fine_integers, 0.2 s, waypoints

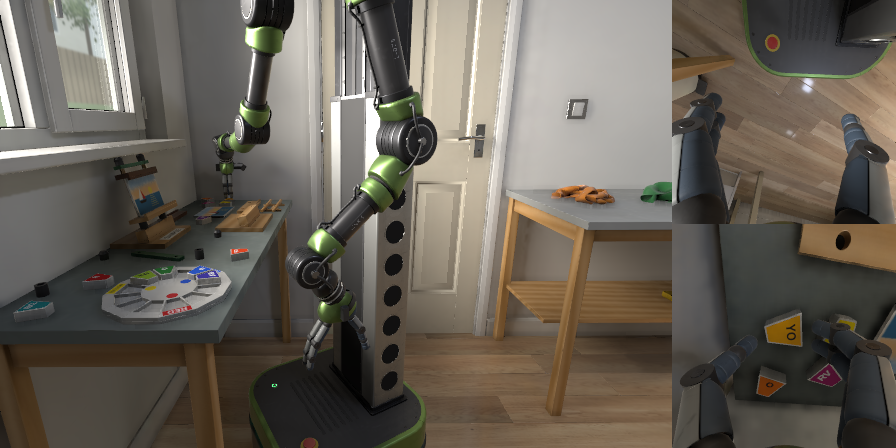R 93 -800 786, 0 2 -100, 27 96 2, 60, tips 0 -39 145, 12 38 147, -12 38 147. L 111 218 579, 0 0 -100, -100 5 0, 126, tips 0 75 145, 12 -74 147, -12 -74 147. Base. Camera 477 864 1089, -47 -84 -26, -87 49 -1
9294,-80009,78636,4258,31107,365,5997,0,-3884,14513,1151,3824,14663,-1151,3822,14660,11082,21791,57917,-21616,22786,-13,12610,0,7517,14543,1152,-7408,14653,-1151,-7408,14653,0,0,0

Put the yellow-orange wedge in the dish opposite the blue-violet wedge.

9307,-80088,76485,4339,31090,331,4648,0,-3139,14516,1152,3091,14666,-1152,3090,14663,11082,21781,57894,-21619,22791,-26,12610,0,7520,14542,1152,-7410,14652,-1151,-7410,14652,-15,2,-1
